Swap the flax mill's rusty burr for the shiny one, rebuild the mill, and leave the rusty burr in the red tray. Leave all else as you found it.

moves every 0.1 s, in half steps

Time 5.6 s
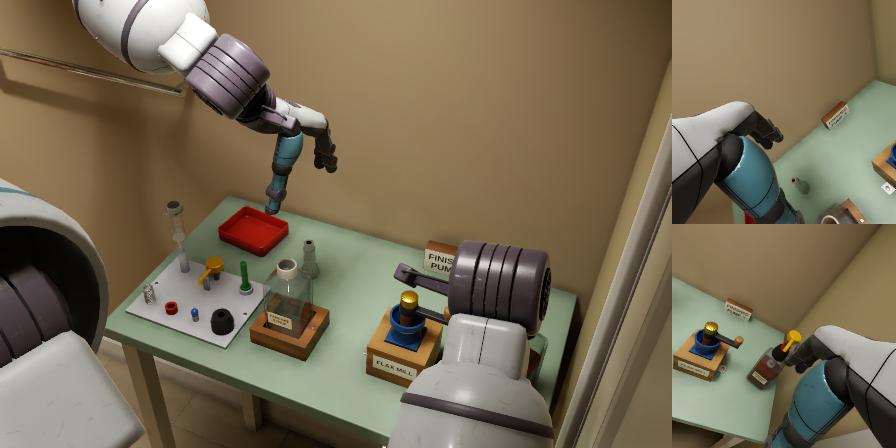C538 R552665395500600500556500583119t521486652i530630654m506630655e506672283 L489651472501600500443501418119t521514652i530370654m506370654e379564509

hold
hold
Li501500500m501500500
Li503500500m502500500
Lm503500500
Li503499500
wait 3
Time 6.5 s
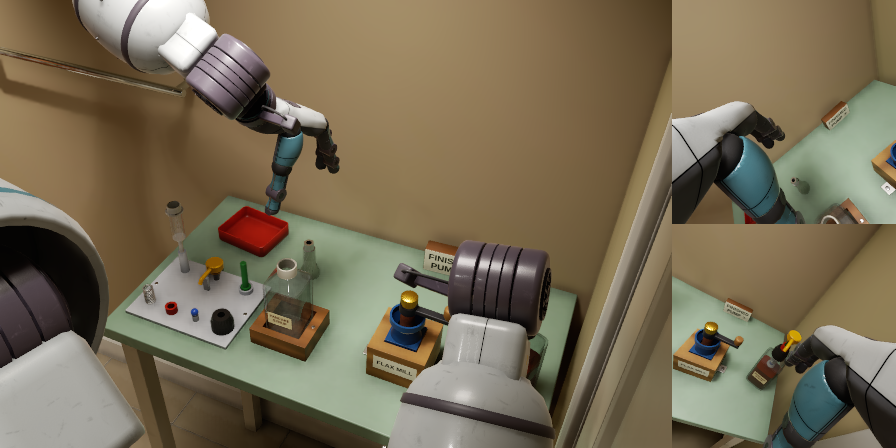C538 R552665395500600500556500583119t521486652i530630654m506630655e506672283 L489651472501600500443501418119t521514652i534370653m509370654e379564509

L501500498500502500500i500501500
L507506495500514500500t500497501i500504501m500504500
L516510491500528500500t500493501i500507501m500507500
L526516487500540500500t500490501i500509501m500510500
L529518484498546499500t500489500i500510500m500511500e492514507
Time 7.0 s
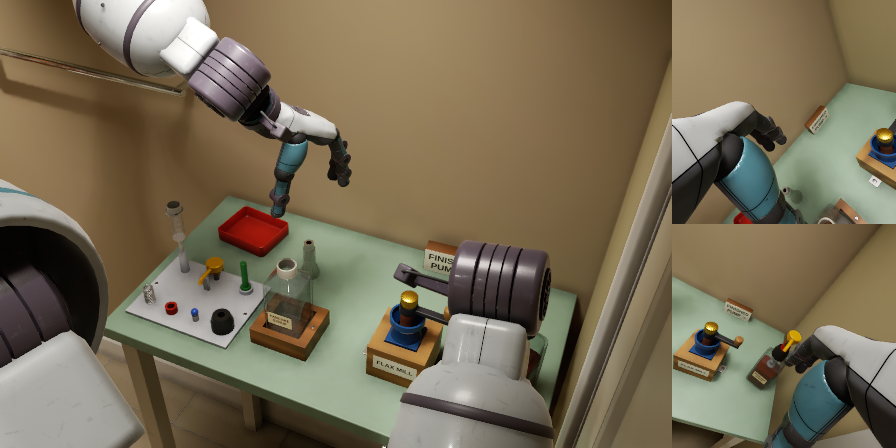C538 R552665395500600500556500583119t521486652i530630654m506630655e506672283 L493654470500600500426500433106t522505653i534379655m509378654e378566510

L527516485499542497500t500490500i500510500m500511500e493510505
L518510487499532497500t500490500i500510500m500511500
L508504493499518497500t500489500i500510500m500511500
Lt500489500i500511500m500511500
L500502500500500500500t500488500i500511500m500511500
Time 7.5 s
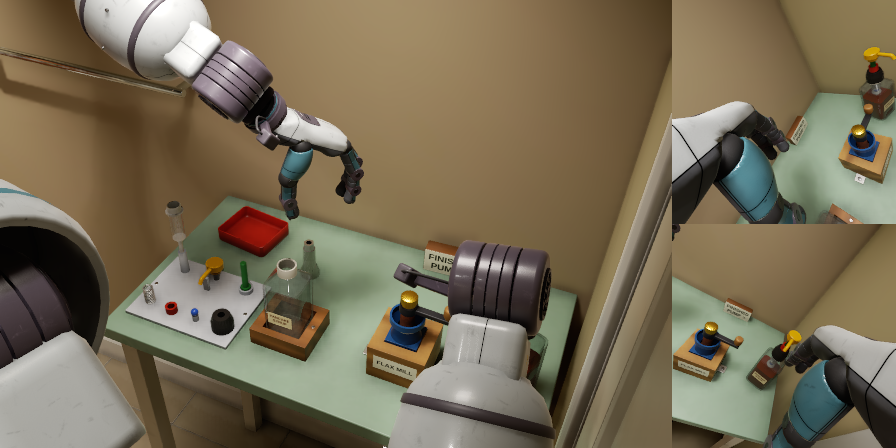C538 R552665395500600500556500583119t521486652i530630654m506630655e506672283 L496656468501600500414501449073t522489653i534396655m509396654e377568511

Lt500489500i500511500m500511500
Lt500490500i500511500m500511500
Lt500491500i500505500m500505500
Lt500493500i500505500m500505500
Lt500498500i500504500m500504500
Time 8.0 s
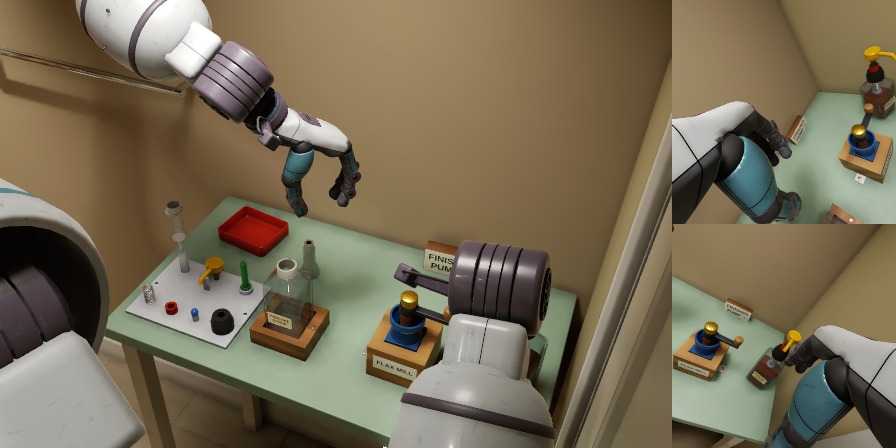C538 R552665395500600500556500583119t521486652i530630654m506630655e506672283 L496656468501600500414501449047t522475653i534408655m509408654e377568511

Lt500498500
Lt500496499i500503499
L504502497500506500500t500499500i500501500
L516508491500526500500i500499500m500499500
L529516484500546500500i500499500m501500500e504510502
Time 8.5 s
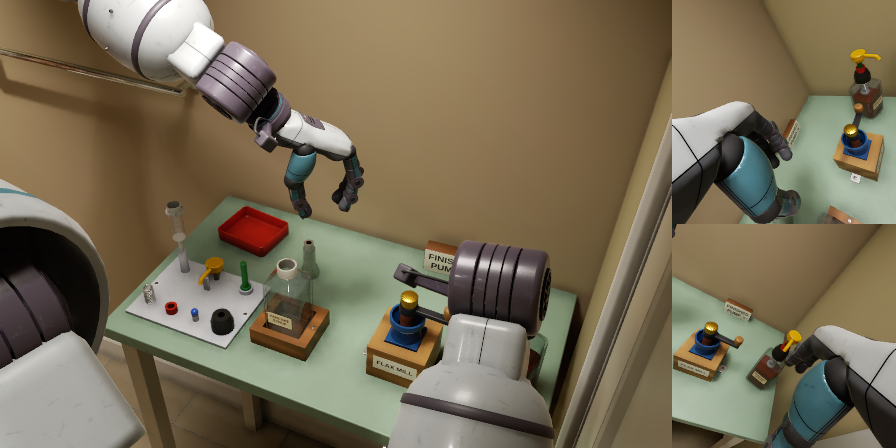C538 R552665395500600500556500583119t521486652i530630654m506630655e506672283 L498657466501600500408501460043t521474653i534411655m509410654e377569511

L539522478500560500500e512510500
L543524476498568499500e521508495
L541522475498566499500e529494489
L538520477498560499500m499500500e536494485
L537516479498556499500e534514492
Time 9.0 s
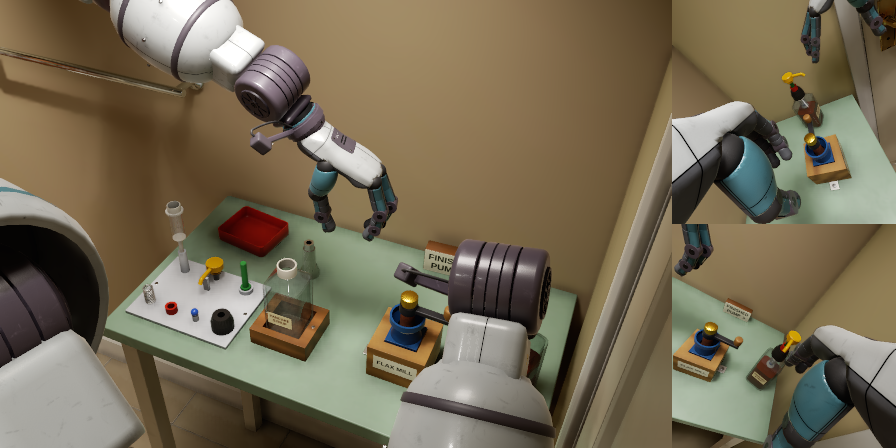C538 R552665395500600500556500583119t521486652i530630654m506630655e506672283 L509663460500600500402500517043t521474653i534411654m509411654e384569509

L536520481498552499500e531554501
L534520480499552497500t500499500e525602509
L536518481499556497500e527630506
L537522479498562499500
L541526475500566500500
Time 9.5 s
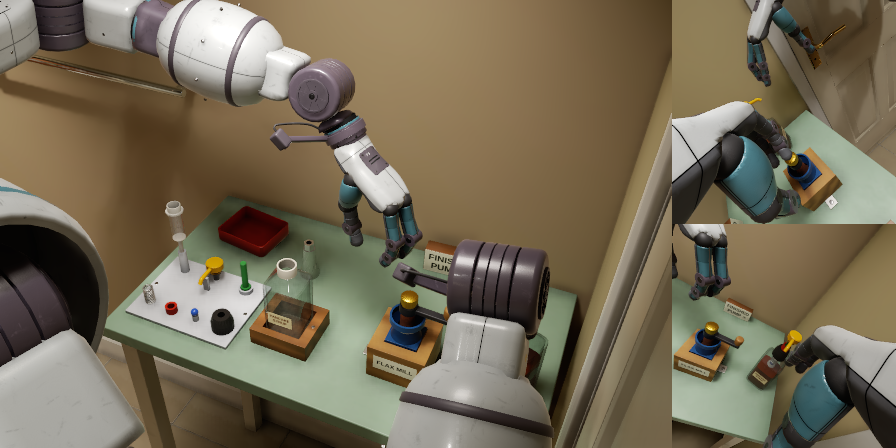C538 R552665395500600500556500583119t521486652i530630654m506630655e506672283 L518669454500600499424501565042t522473653i534411654m509411654e393594509

L548522472500570500500
L549526470500572500500e594566445
L548528472500574500500e603548434
L543524476501568498500e599532429
L535522478503556499500
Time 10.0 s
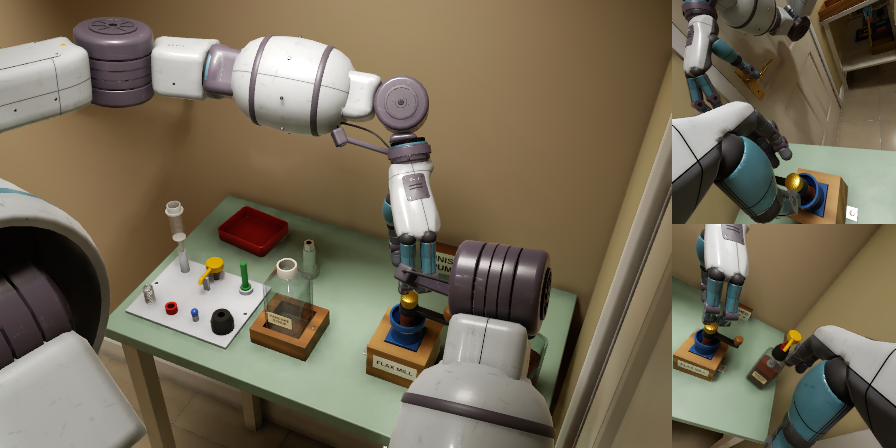C538 R552665395500600500556500583119t521486652i530630654m506630655e506672283 L530675446501600498479502598042t522473653i534411654m509411654e417611494

L524512486503536499500
L508508493502516501500
L500502500
hold
hold
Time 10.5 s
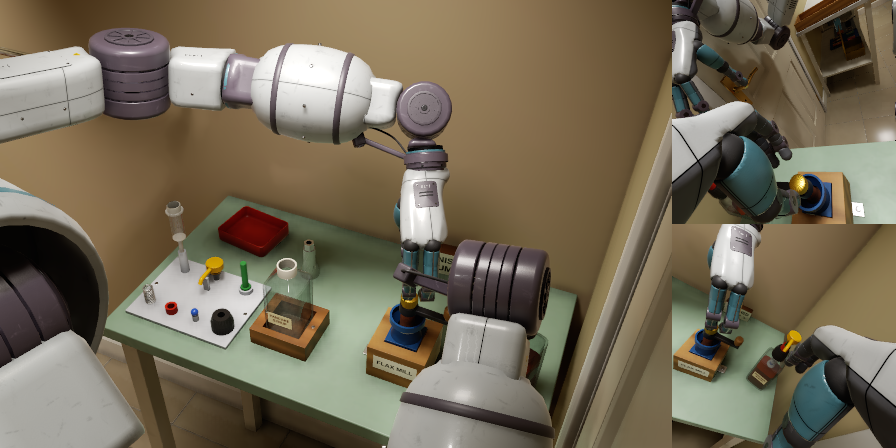C538 R552665395500600500556500583119t521486652i530630654m506630655e506672283 L532677445500600499491501600042t522473653i534411654m509411654e425613487

hold
hold
L502500501
hold
hold
hold
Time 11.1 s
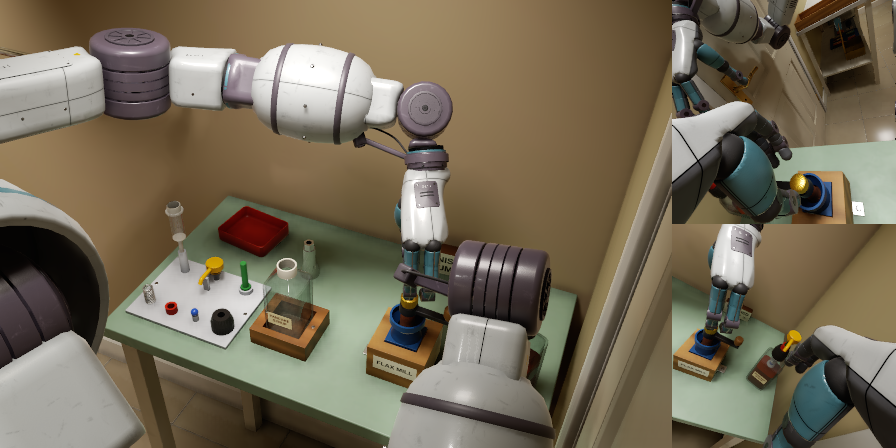C538 R552665395500600500556500583119t521486652i530630654m506630655e506672283 L533677445500600499491501600042t522473653i534411654m509411654e425613487

L498514499t500497500i500503500m500503500
L496526500i500501500m500502500
L495532502t501487497i499506499m500506498
L497530501t500499500i500501500m500502500
L498532499t500495499i500502500m500503499e502510496
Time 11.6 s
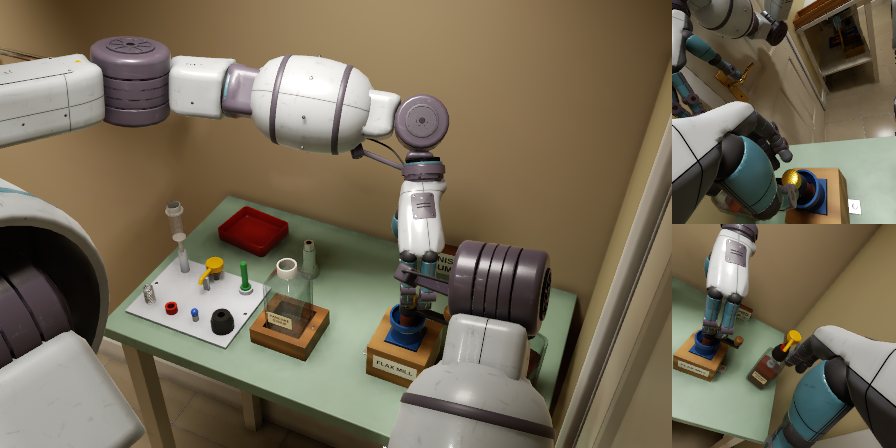C538 R552665395500600500556500583119t521486652i530630654m506630655e506672283 L532683445500600499491501600029t522465652i533415654m509415653e424616487

L500526500t500490498i500505499m500505499
L502512501t499501501i500501501m500501501
Li500503500m500503501
Lt499507501i500505501m500505501
Li500509500m500505500
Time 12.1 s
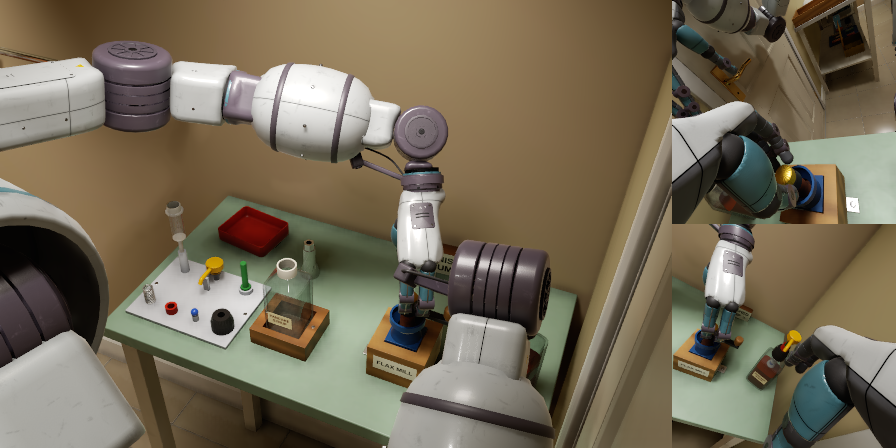C538 R552665395500600500556500583119t521486652i530630654m506630655e506672283 L532686445500600499491501600028t521467653i533418654m509420654e425617486

Lt500502500i500504500m500505500
Lt501498500m500501500
L499500502t502485497i499506498m500506497
Lt503472492i498513496m500512495
Lt504466488i498517494m499516493
